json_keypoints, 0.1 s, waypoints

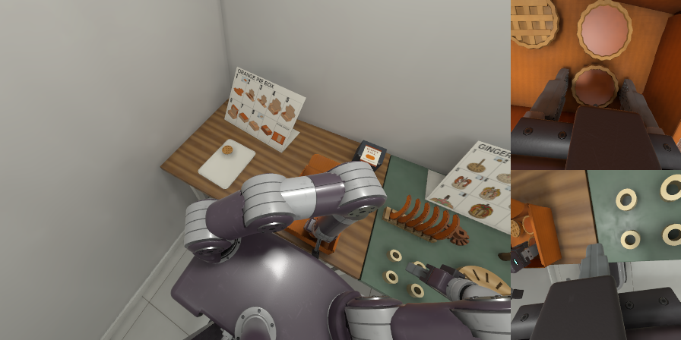R 298 -353 171, 37 31 -88, 1 -94 -33, 0. L 314 -73 21, 24 -1 -97, -2 -100 0, 70. Base. Camera 2 32 838, 46 27 -84, 50 -87 0
{"right": {"points": [254.5, -390.6, 275.9, 298.3, -343.4, 174.2, 298.6, -362.3, 167.5]}, "left": {"points": [284.7, -72.4, 137.7, 313.0, -118.0, 21.3, 314.6, -28.1, 21.2]}, "base": [0.0, 0.0, 0.000]}

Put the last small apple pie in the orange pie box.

{"right": {"points": [253.7, -391.1, 275.6, 298.2, -343.7, 174.3, 298.7, -362.5, 167.6]}, "left": {"points": [284.6, -72.3, 139.6, 313.0, -118.0, 23.3, 314.6, -28.1, 23.1]}, "base": [0.7, 0.0, 0.000]}
